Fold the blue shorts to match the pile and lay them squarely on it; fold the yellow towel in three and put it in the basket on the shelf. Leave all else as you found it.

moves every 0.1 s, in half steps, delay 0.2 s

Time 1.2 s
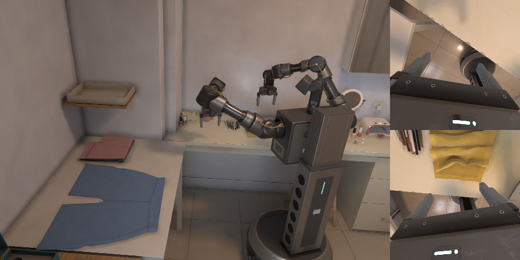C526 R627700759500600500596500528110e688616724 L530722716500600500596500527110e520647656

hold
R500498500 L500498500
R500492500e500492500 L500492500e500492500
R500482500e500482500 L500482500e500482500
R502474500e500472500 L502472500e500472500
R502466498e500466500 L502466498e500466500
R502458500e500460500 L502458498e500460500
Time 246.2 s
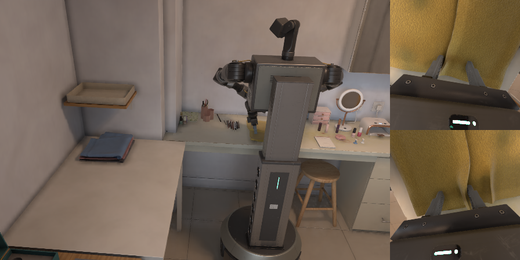C526 R663755758476597504504497600055e729650752 L617755766524597502496503400055e549652762

R503500528 L501500520
R503500528 L501500520
R501500528 L501500518
R501500528 L501500518
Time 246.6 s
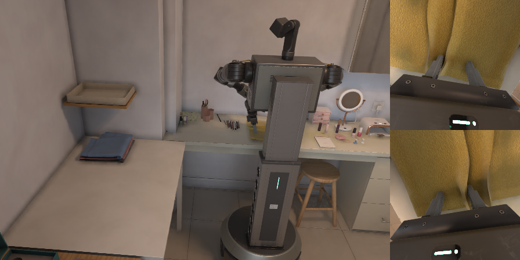C526 R663755764476597504504497600055e728649753 L617755770524597502496503400055e550651763

R501498528e492490508 L501500518
R503500528e492490508 L501500518
R503500528 L501500516
R501500516 L500500510
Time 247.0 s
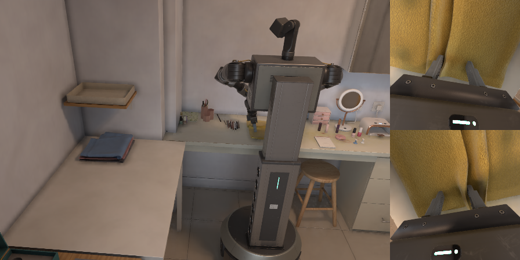C526 R663755770476597504504497600055e727648755 L617755773524597502496503400055e551650763

L500500504
R500500500
hold
hold
R500500500504500500500 L500500500504500500500
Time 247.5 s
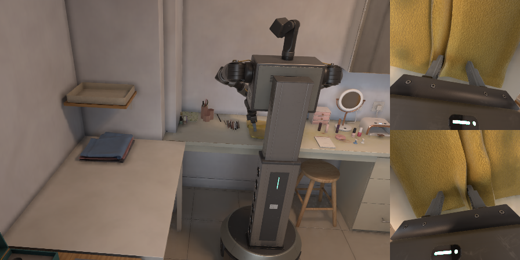C526 R664755772476597504504497600055e726647755 L617755775524597502496503400055e552650763

R500500500508500500500 L500498500508500498500
R500500498508500498500 L500498498508500498500
R500500498508500498500 L500500498508500500500
R498500496506500500500 L500500498506500500500
R500500494504500500500 L500500496504500500500
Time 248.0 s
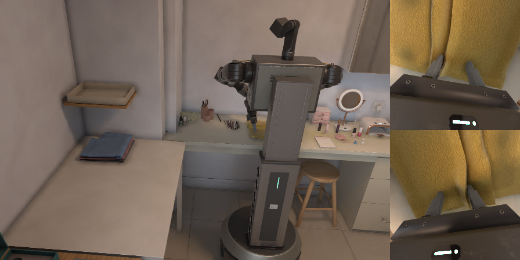C526 R664755772476597508504493600055e727648754 L617755775525597506496507400055e550651763

R500500494 L498500492
R498500490502500500500 L498502490
R499502484 L499502486
R499500478 L499500482
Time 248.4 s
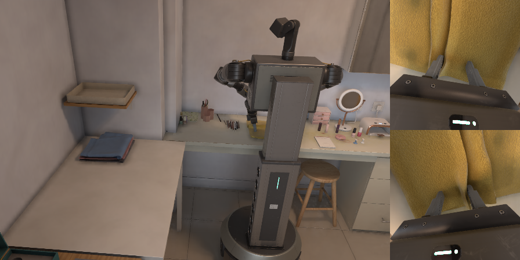C526 R664755771476597511504490599055e728648754 L617755774525597509496510401055e550651763

R499500474 L499500478
R497500470 L499500476
R498502468 L499500474
R498502464 L497500472e496504498
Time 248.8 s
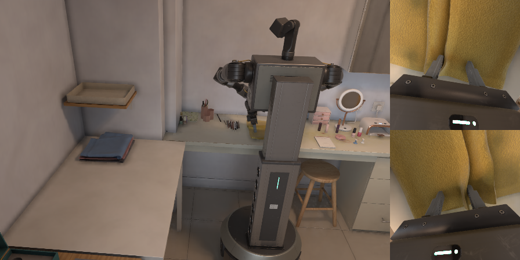C526 R663755766476596511504489599055e729649753 L617755770525597509496510401055e549652762

R498500462 L497502470e496502498
R498500462 L498502468e496502498
R498500460 L500500466
R498502460e502506496 L498500468
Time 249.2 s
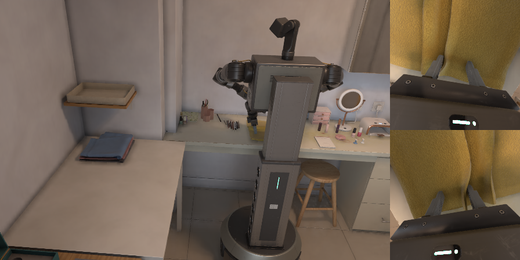C526 R663754759476596511504490599055e731651751 L617755764525597509496510401055e548652762

R498502462 L497500470
R496500466 L497500472
R497500478 L499500482
hold
